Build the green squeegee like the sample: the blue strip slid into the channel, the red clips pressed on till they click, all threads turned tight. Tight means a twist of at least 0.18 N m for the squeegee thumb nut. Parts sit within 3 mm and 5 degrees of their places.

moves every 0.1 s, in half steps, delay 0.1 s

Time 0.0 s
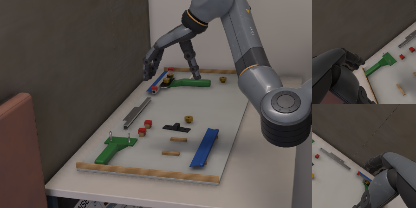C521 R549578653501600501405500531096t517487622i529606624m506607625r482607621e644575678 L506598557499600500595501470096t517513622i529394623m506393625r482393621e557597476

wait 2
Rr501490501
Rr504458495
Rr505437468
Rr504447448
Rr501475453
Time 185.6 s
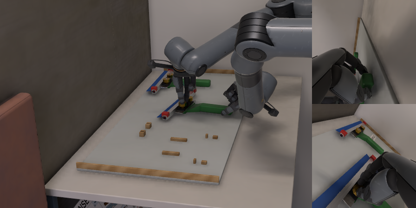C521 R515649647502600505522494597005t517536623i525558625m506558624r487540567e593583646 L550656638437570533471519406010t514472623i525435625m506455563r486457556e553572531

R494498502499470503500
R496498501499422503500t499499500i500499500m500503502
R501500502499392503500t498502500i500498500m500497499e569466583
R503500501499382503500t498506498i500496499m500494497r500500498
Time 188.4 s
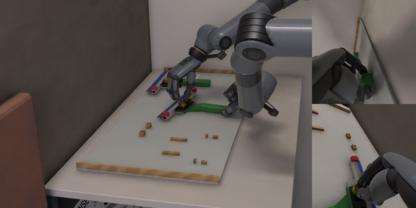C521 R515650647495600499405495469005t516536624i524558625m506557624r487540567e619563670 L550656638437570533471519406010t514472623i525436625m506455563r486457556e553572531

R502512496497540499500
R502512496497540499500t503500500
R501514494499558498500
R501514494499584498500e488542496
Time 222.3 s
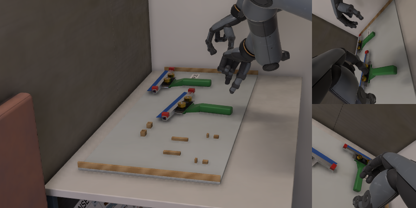C521 R552624691500600500412500547040t517518624i526575624m506575625r487540567e664561677 L550628620463593504525513404029t517485624i526422625m506456575r487460566e556540519

hold
hold
hold
hold
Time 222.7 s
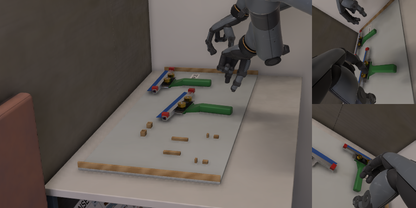C521 R552624692500600500412500547040t517518624i526575624m506575625r487540567e664561677 L550627619466594501529511405028t517485624i526422625m506456575r487460566e558536519

hold
hold
hold
hold
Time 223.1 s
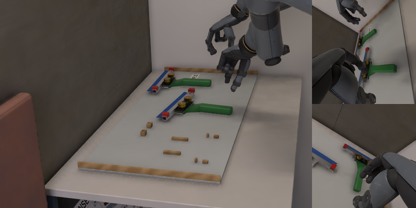C521 R552624691500600500412500547040t517518624i526575624m506575625r487540567e664561677 L550627619466594501529511405028t517485624i526422625m506456575r487460566e558536519

hold
hold
hold
hold
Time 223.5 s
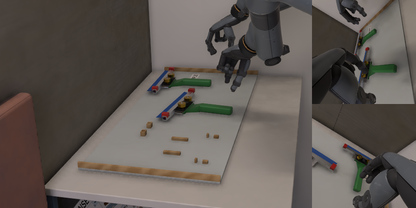C521 R552624691500600500412500547040t517518624i526575624m506575625r487540567e664561677 L550627619466594501528511405028t517485624i526422625m506456575r487460566e558536519

done
